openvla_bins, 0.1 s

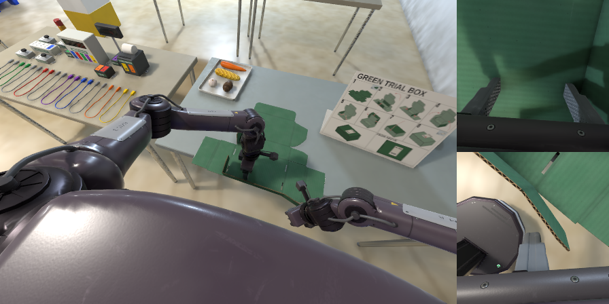R 242 225 641, -8 29 95, 92 -36 18, 0. L 92 72 757, 5 51 86, -35 81 -47, 85. Base. Camera 1508, 0 -50 -87

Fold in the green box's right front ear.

127 130 131 128 128 128 0 128 129 129 128 128 128 197 128 128 128
